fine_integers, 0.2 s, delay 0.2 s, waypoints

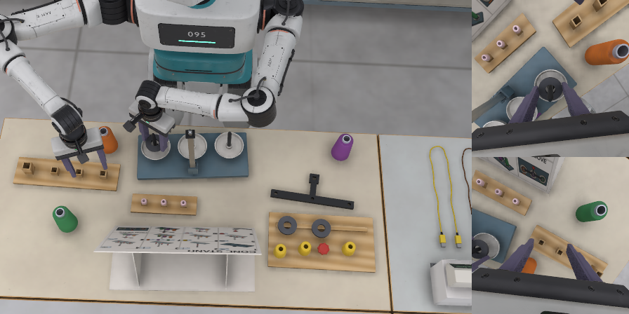R 432 -303 128, 8 3 -100, 33 -94 0, 80. L 314 -126 85, 6 -3 -100, -49 -87 0, 57. Base. Camera 1084 93 1677, -42 2 -91, -4 100 4
43222,-30289,12830,-30797,-5279,-1328,8016,31419,-12615,8524,30222,-7997,981,5662,0,0,0

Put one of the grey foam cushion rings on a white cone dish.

43223,-30258,12890,-30797,-5278,-1325,8016,31399,-12635,7210,30230,-7768,1117,5317,-9,0,1
